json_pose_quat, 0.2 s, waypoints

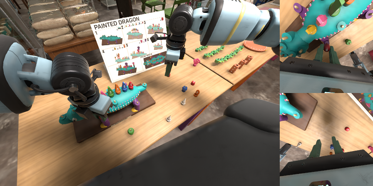R 509 -304 133, 0 0 -100, 79 -61 0, 36. L 412 34 108, 0 -1 -100, -68 -73 0, 19. Base. Camera 197 -29 477, 56 -24 -80, -39 -92 0
{"right": {"position": [0.509, -0.304, 0.133], "rotation": [0.001, 0.897, 0.442, -0.002], "gripper": 0.036}, "left": {"position": [0.412, 0.034, 0.108], "rotation": [0.003, 0.931, -0.365, 0.001], "gripper": 0.019}, "base": [0.000, 0.000, 0.000]}

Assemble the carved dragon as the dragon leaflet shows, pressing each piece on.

{"right": {"position": [0.497, -0.367, 0.111], "rotation": [0.001, 0.903, 0.430, -0.002]}, "left": {"position": [0.412, 0.034, 0.105], "rotation": [0.003, 0.931, -0.364, 0.000], "gripper": 0.000}}
